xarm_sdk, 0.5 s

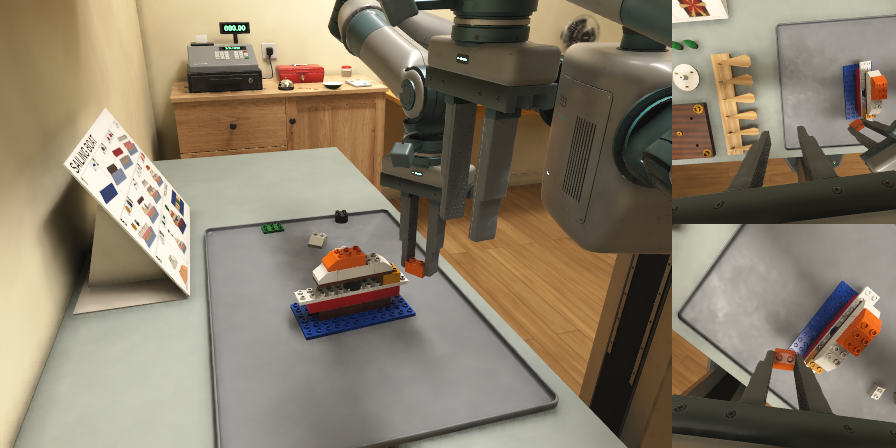R 382 132 917, 0 0 -100, 77 -64 0, 31. L 373 350 1093, 0 0 -100, 37 -93 0, 43. Camera 487 804 1295, 3 -91 -42, -100 -4 0
right.set_servo_cartesian([382.2, 131.6, 917.0, -179.7, 0.0, 50.5])
right.set_gripper_position(204)
left.set_servo_cartesian([372.6, 349.8, 1092.7, 179.9, -0.1, 21.5])
left.set_gripper_position(284)

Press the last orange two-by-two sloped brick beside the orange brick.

right.set_servo_cartesian([436.4, 102.3, 937.6, -179.9, -0.2, 29.0])
right.set_gripper_position(138)
left.set_servo_cartesian([372.5, 349.8, 1092.5, 179.9, 0.0, 21.5])
